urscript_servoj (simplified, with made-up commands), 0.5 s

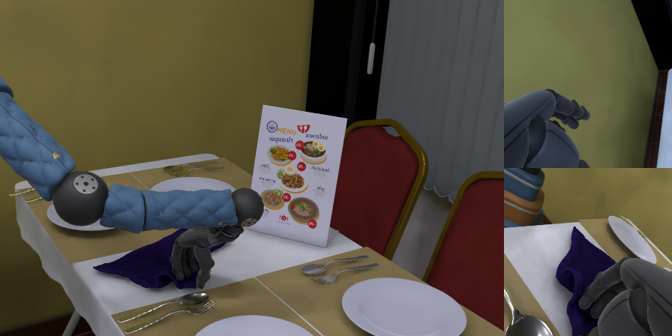R joints -26 50 52 61 92 -102 -115, 167 -659 26, 3 5 -100, 47 88 6, 32, tips 16 22 123, 26 71 125, 6 71 125, -15 71 121. L joints 122 -4 -58 67 66 -115 63, 496 -49 576, 0 0 -100, -100 0 0, 96, tips 17 13 122, 29 -106 123, 6 -107 125, -18 -107 121. Torso joints 339. Camera -992 -969 712, 92 16 -35, 18 -98 5
right: servoj([-0.4520, 0.8744, 0.9056, 1.0668, 1.5994, -1.7848, -2.0044])
right: rq_move(170)
right: set_thumb([0.016, 0.022, 0.123])
right: set_index([0.026, 0.071, 0.125])
right: set_middle([0.006, 0.071, 0.125])
right: set_ring([-0.015, 0.071, 0.121])
left: servoj([2.1353, -0.0705, -1.0064, 1.1741, 1.1441, -2.0054, 1.1002])
left: rq_move(0)
left: set_thumb([0.017, 0.013, 0.122])
left: set_index([0.029, -0.106, 0.123])
left: set_middle([0.006, -0.107, 0.125])
left: set_ring([-0.018, -0.107, 0.121])
set_torso([0.339])

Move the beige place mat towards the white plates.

right: servoj([-0.4347, 0.8736, 0.8802, 1.0400, 1.5897, -1.7733, -2.0363])
right: rq_move(172)
right: set_thumb([0.017, 0.023, 0.123])
right: set_index([0.026, 0.070, 0.125])
right: set_middle([0.006, 0.069, 0.125])
right: set_ring([-0.015, 0.070, 0.121])
left: servoj([2.1357, -0.0710, -1.0065, 1.1732, 1.1441, -2.0056, 1.0999])
